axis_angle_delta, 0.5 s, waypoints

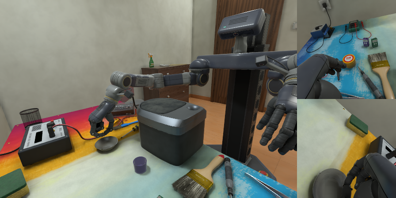R 755 -204 43, 0 0 -100, 100 0 0, 0, tips 18 39 106, 19 55 108, 6 44 67, -10 41 60, -22 40 54. L 491 233 126, 24 -31 -92, -94 -32 -13, 96, tips 15 12 123, 21 -106 124, 4 -106 125, -13 -107 122, -28 -104 102. Camera 914 298 332, -59 -75 -29, -77 63 -6

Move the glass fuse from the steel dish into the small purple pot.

right position: -0.1 1.2 0.7; rotation: 0.96 -0.01 0.28 3.6; thumb: 0.0 0.2 -0.1; index: 0.0 -0.1 -0.1; middle: 0.0 0.0 0.0; ring: 0.0 0.0 0.0; little: 0.0 0.0 0.0
left position: 0.0 0.0 0.0
